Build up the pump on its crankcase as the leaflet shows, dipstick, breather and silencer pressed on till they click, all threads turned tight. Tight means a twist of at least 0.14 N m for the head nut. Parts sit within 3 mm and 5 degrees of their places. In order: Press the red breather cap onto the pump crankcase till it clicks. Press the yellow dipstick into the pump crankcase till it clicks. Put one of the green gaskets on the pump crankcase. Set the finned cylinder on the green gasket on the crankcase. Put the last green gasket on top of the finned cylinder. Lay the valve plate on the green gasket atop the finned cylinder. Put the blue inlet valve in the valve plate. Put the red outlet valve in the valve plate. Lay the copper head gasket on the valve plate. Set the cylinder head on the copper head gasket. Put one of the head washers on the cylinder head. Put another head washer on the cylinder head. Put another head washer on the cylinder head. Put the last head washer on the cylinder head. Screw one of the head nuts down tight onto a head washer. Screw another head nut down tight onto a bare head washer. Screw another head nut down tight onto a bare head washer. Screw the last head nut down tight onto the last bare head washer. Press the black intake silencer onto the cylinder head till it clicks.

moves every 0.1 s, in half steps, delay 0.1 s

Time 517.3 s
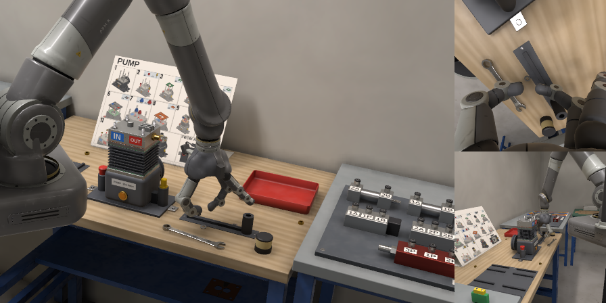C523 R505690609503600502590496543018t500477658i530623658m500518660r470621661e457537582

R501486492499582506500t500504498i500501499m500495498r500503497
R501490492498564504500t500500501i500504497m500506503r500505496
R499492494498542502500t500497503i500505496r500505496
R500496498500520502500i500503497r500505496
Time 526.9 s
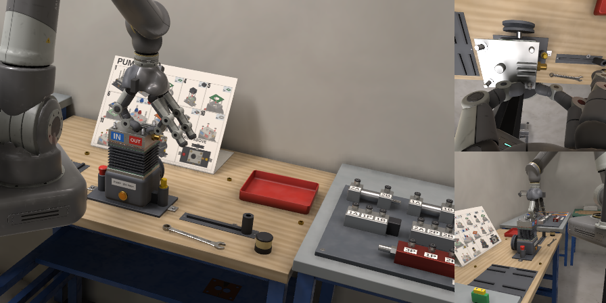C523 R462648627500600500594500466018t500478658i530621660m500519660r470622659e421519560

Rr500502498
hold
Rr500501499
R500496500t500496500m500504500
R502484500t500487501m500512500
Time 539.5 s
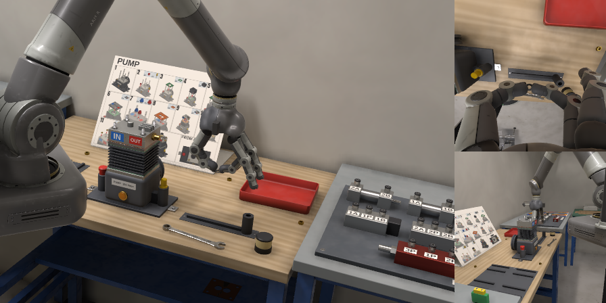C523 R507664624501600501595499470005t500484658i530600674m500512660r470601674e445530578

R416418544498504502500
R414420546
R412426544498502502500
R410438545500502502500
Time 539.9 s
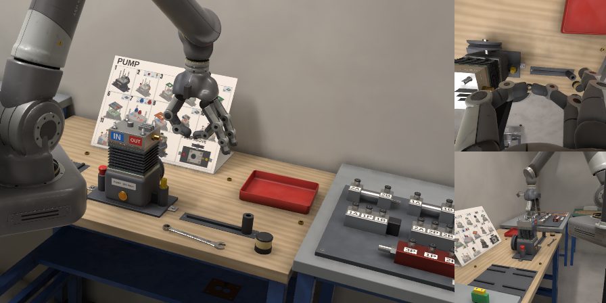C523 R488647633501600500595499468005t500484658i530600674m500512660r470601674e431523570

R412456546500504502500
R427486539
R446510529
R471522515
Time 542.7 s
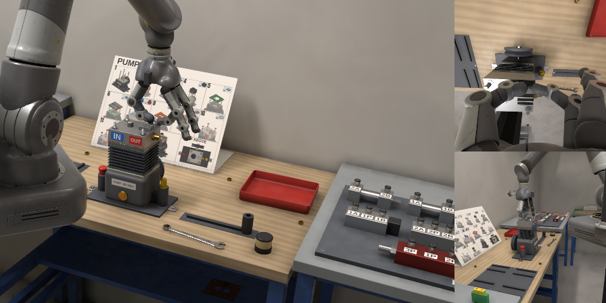C523 R468648643501600500594500465010t500481658i530600674m500515660r470601674e428523572

Ri500515491r500515491
Ri500516490r500516489
Ri500515489r500514489
Ri500510492r500510492
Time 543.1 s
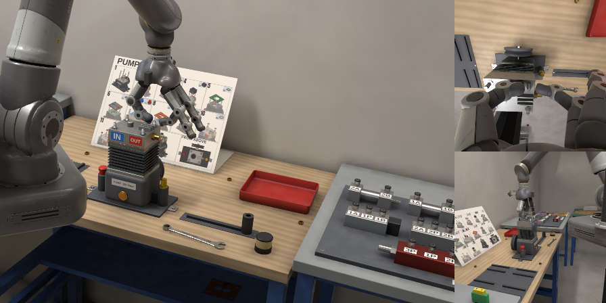C523 R468648643501600500594500465019t500478658i530617663m500520660r470617663e428523572

hold
Ri500504497r500504497
hold
hold
R502486500500498500500i500501499
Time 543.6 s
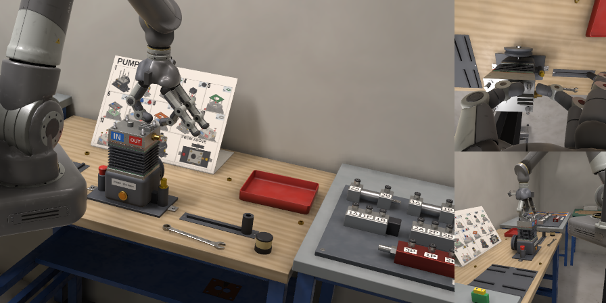C523 R468648643501600500594500465019t500477658i530623658m500520660r470625657e428523572

R506472503500496500500
R521462514500484500500
R543462530500466500500
R569476548498448500500
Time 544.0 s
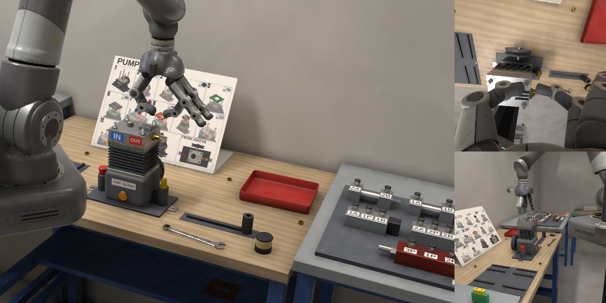C523 R473641647501600500598499479019t500477658i530623658m500520660r470625657e429524572

R590492560498432500500
R601506567500424502500
R605510569500420500500
R605510569502420500500
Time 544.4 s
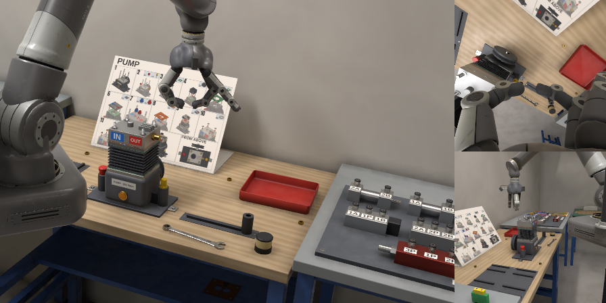C523 R494641661500600499594500534019t500477658i530623658m500520660r470625657e443533586

R603512569502420500500
R600516565502424498500
R592522562502430498500
R571536548502446500500
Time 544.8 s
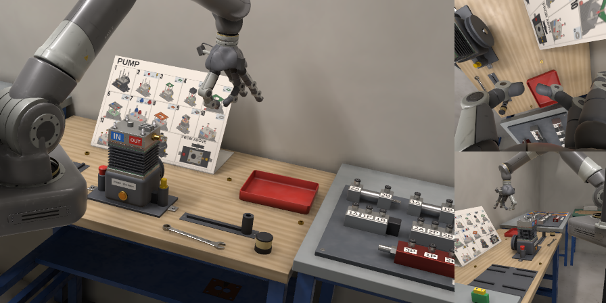C523 R515644676500600499560501580019t500477658i530623658m500520660r470625657e460550598

R547554532502464500500
R526572516502482498500
R507582507502494498500
R498588502
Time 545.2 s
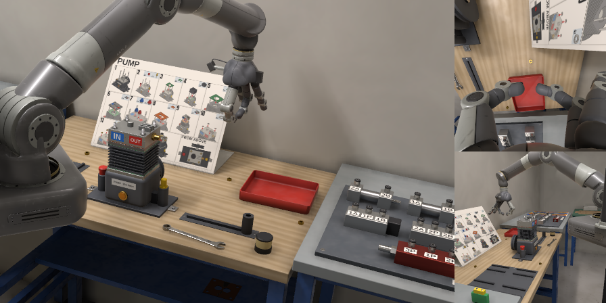C523 R522659680499600499546501589020t500477658i530623658m500520660r470625657e467562604

R500590500
R500590500
R498588500
R498582500
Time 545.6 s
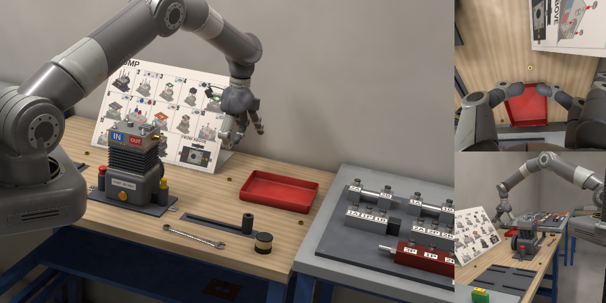C523 R522679680500600500546501589020t500477658i530623658m500520660r470625657e470570607

R500572498
R500552498
R500532498
R500514500
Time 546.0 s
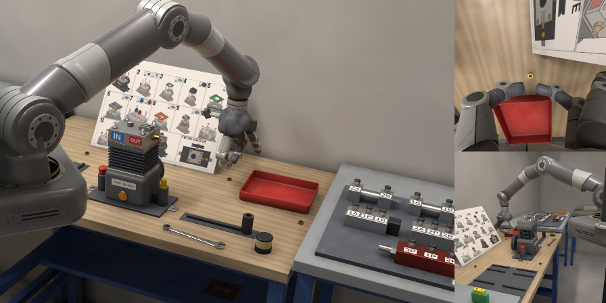C523 R522691680500600500546500589020t500477658i530623658m500520660r470625657e472575609

hold
hold
hold
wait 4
R500512500
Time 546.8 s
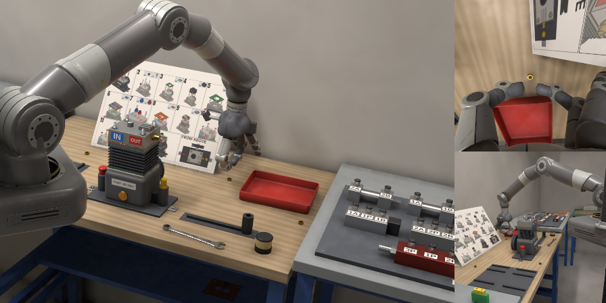C523 R522691680500600500546500589020t500477658i530623658m500520660r470625657e472575609

R500524502
R500538504500498500500
R500542502
R498534500
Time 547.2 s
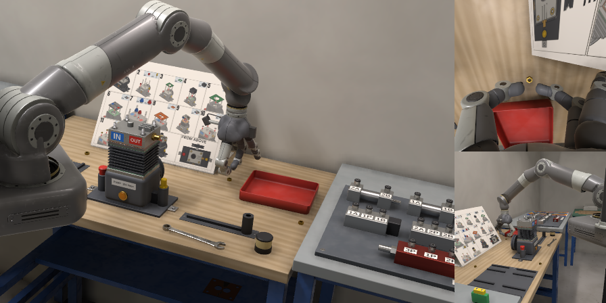C523 R522698681500600500545500589020t500477658i530623658m500520660r470625657e473580610

R500518502
hold
hold
R500500498
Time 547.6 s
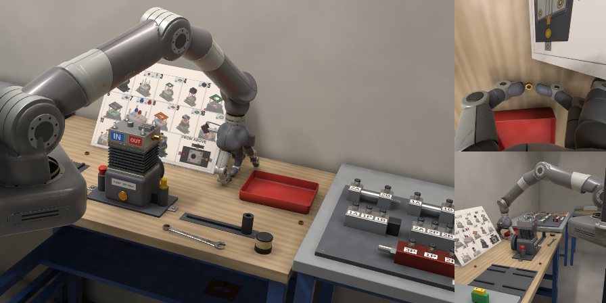C523 R522701681500600500545500589020t500477658i530623658m500520660r470625657e473582611

R500500498
Rt500504500m500496500
Rt500505500m500495500
Rt500505500m500495500
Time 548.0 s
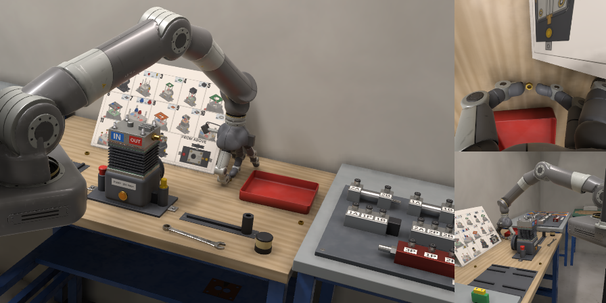C523 R522701681500600500545500589016t500479658i530623658m500518660r470625657e473582611

Rt500504500m500495500
Rt500503500m500495500
Rt500503500m500495500
Rt500504500m500495500
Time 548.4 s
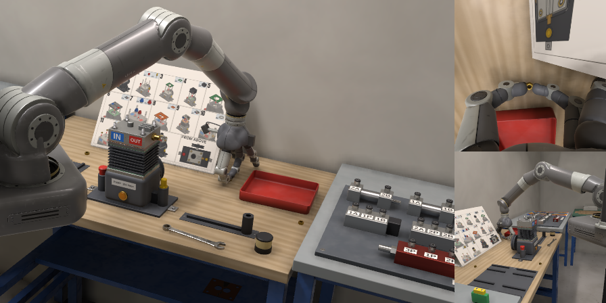C523 R522701681500600500545500589006t500483658i530623658m500513660r470625657e473582611

Rt500501499i500501499m500498499r500499501
Rt500502498i500498501m500495497r500495504
R500502500t500502497i500496503r500493506
Rt500505498i500496504m500493497r500492506
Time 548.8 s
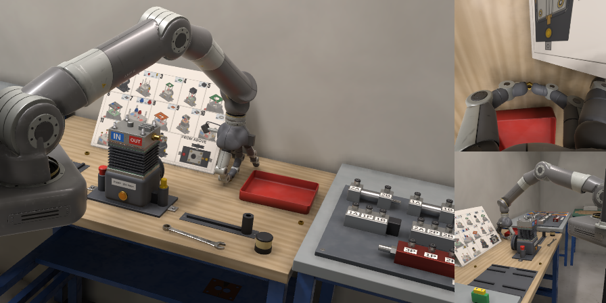C523 R522701681500600500545500589006t500483658i530620661m500512660r470622660e473582611

Rt500505497i500497502r500492506
Rt500506497i500496503m500492496r500492506
Ri500493505r500492505
Ri500492505m500491495r500492505
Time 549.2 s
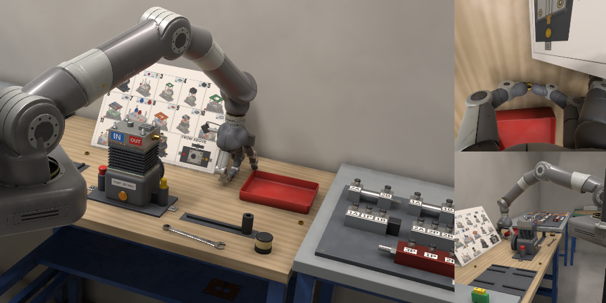C523 R522701681500600500545500589005t500483658i530615665m500512661r470614666e473581611

Ri500493505r500492505
R500500498i500492505r500492505
R500494498i500492505r500492505
R498474498i500495503r500492505
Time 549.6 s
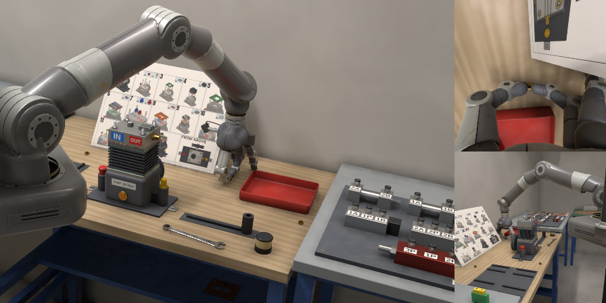C523 R522700681500600501545499589005t500483658i530608670m500512660r470607670e473580610

R500452498i500495503r500492505
R500420500i500496502r500493503
R500398498
R500386500
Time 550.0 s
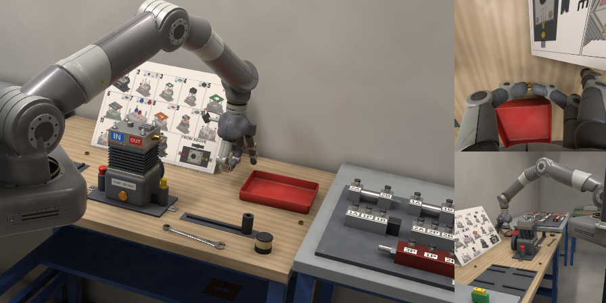C523 R522687681500600501545499589005t500483658i530602673m500512660r470597675e471572608

R500382500i500497501r500498501
R500380500
R500380500i500497501
R496380498i500496502
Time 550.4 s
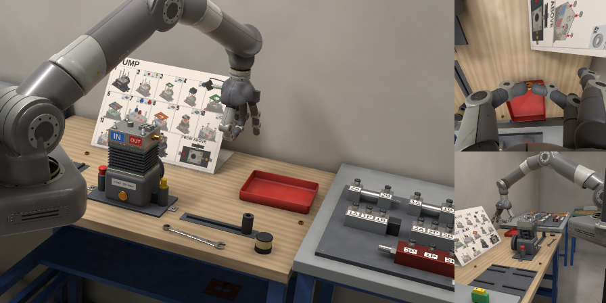C523 R522661681500600501545499589005t500483658i530598675m500512660r470595676e466561603

R489386495498496500500
R474402484498488500500
R455426470500482500500
R433456454500474500500
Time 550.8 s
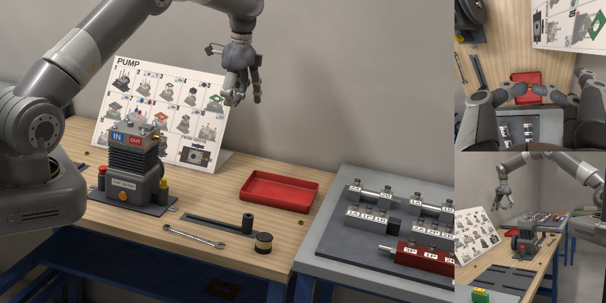C523 R518639678500600500540499592005t500483658i530595676m500512660r470595676e460549597

R416480443498466500500
R406496436498462500500
R402504435498460502500
R401508433498460502500
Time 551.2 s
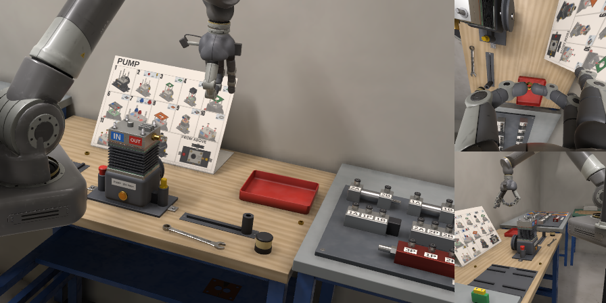C523 R499635665501600501515499599005t500483658i530595677m500512660r470595676e449534582

R401510433498460502500
R404510437498460500500
R408512438498462500500
R425518449498470502500
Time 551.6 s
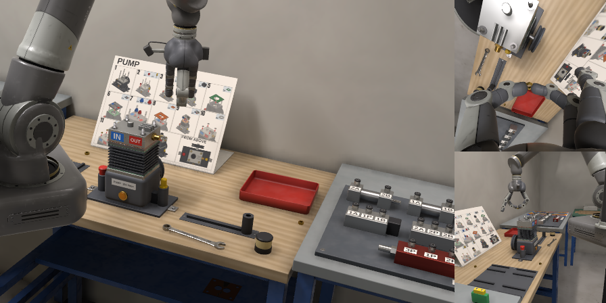C523 R478637651501600501484500599005t500483658i530595677m500512660r470595676e436524569

R446524463498478502500
R468524479498486502500
R485518491
R496510498
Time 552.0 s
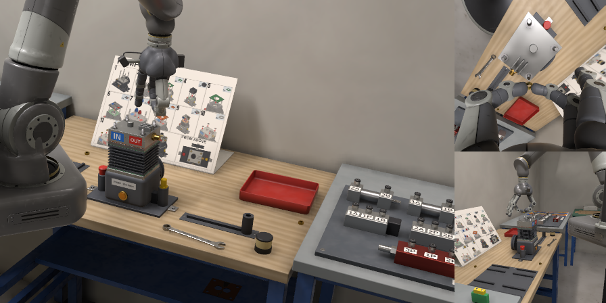C523 R468642643500600500469500595005t500483658i530595677m500512660r470595676e433522566

hold
hold
hold
hold
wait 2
